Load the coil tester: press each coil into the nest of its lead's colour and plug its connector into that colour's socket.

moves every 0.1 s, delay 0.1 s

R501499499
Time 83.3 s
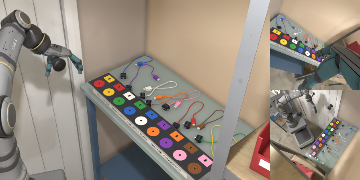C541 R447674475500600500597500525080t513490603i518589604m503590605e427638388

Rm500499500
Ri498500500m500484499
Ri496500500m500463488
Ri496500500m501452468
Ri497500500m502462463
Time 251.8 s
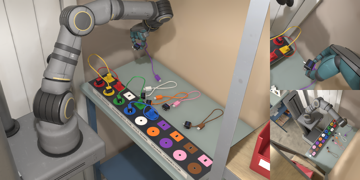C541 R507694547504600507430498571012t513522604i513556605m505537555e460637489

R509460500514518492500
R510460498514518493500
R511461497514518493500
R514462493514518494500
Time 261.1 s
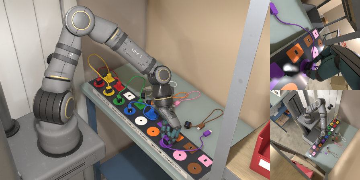C541 R531731457476595481563501423010t512523604i513555605m505537555e461640492

R500508500
R500509500m500500499
hold
hold
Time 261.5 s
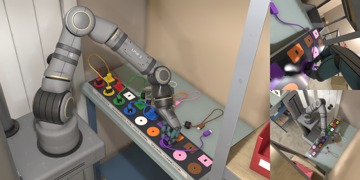C541 R531731457476595481563500423010t511524604i512555605m505538553e461640493

R500506500t503523492i504478492
R500504500500500500500t501508498i501492498
R501501500t500499500i500501500
R501500499t500499500i500501500
R501499499t500498500i500502500
Rt500498500i500502500
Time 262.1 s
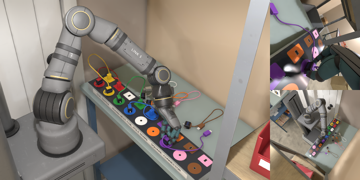C541 R531731458476595481563500422013t511522604i512557605m505538553e460640493

Rt501494500i500505500m500500502
Ri500507500m500499505
Ri500505500m500498506
Rt501499500i500501500m500499506
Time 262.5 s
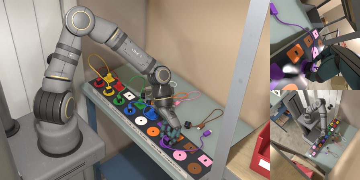C541 R531731457476595481563500423019t512517604i512561605m505537555e460640493

R501494501m500500505
R503483503
R504471506502497501500
R505461508506493502500
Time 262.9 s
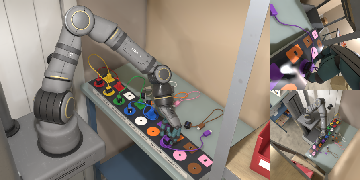C541 R532729458476595481563500423020t512516604i512562605m505536561e460639492

R505457509510488502500
R504456510513485503500
R503460510512485503500
R502466510510488503500
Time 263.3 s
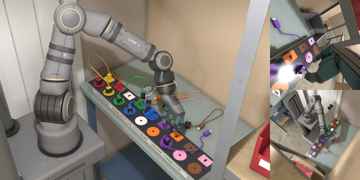C541 R533716461476596487571508431020t512516604i512562605m505537562e455630481

R501475508507492502500
hold
R501494502
hold
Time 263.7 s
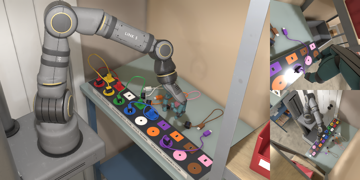C541 R533706464475597494578517440020t512516604i512562605m505537562e452625470

hold
hold
hold
R500501502501499502500
R500501505502497504500
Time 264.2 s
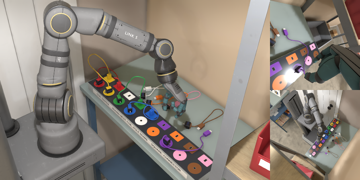C541 R534706464474596494579517441020t512516604i512562605m505537562e452625470

R499501510504495507500
R499501516506492511500
R498501522509489514500e513502498
R498500528513486516500e517502496
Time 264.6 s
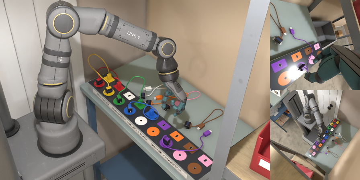C541 R533706468466594496580527447020t512516604i512562605m505537562e454625470

R498497533517483517500e518502493
R498493537522479517500e520503492
R499488541526476516500e520503490
R501481543530473513500e520503487
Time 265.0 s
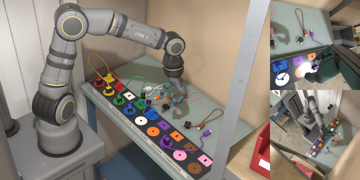C541 R531705479449586505581550471020t512516604i512562605m505537562e459626469

R502473543533471510500e520503485
R504466541535471506500e518503483
R505460537535471501500e516503482
R505456531535473497500e513502482
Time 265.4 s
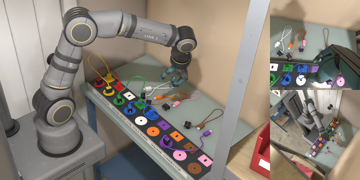C541 R531696494436575515577562518020t512516604i512562605m505537562e466627464

R505455525532476495500e510502483
R505457518529480493500e508501484
R504463513524484493500e506501487
R503471508518488494500e504501490
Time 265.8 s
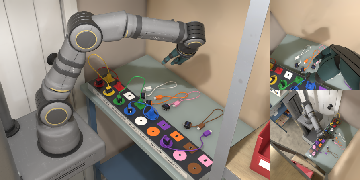C541 R533682502435572524569543557020t512516604i512562605m505537562e470628459

R502482504511493496500
R501491502
hold
hold
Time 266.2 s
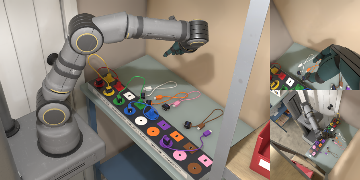C541 R533676504437572528566532568020t512516604i512562605m505537562e471628456

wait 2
R501502500
R501508500e501508500
R501515500e501516500
R500523500e501524500
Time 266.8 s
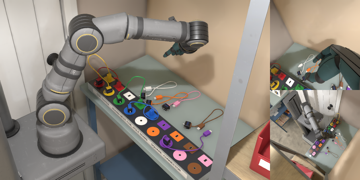C541 R533677504436572528566532568020t512516604i512562605m505537562e471629456

R500529500e501527500
R500533500e501528500
R501532500e501528500
R501530500e501528500
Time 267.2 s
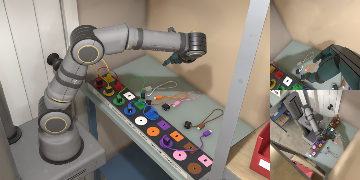C541 R533687504436572528566532568020t512516604i512562605m505537562e471637456

R501528500e501528500
R500527500e500528500
R500527500e500528500
R500527500e500528500
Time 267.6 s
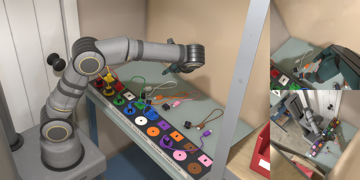C541 R533696504436572528566532568020t512516604i512562605m505537562e471646456

R500527500e500528500
R501528500e501528500
R501527499e501528500
R501524499e500528500
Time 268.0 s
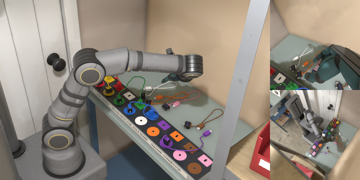C541 R533706504436572528566532568020t512516604i512562605m505537562e471655456

R500517500e500524500
R500509500
hold
hold
